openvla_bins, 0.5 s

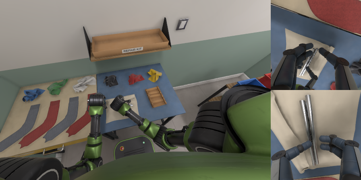R -120 146 857, 0 52 85, 8 85 -52, 18, tips 0 -18 130, 12 17 131, -12 17 130. L -256 124 793, 0 52 85, -43 -77 47, 14, tips 0 16 145, 12 -15 146, -12 -15 147. Base. Camera 1604, 0 -53 -85

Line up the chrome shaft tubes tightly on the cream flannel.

128 131 129 128 128 128 36 128 128 128 128 128 128 128 128 128 128 128 128 128 128 128 29 128 128 128 128 128 128 128 128 128 128 128 128
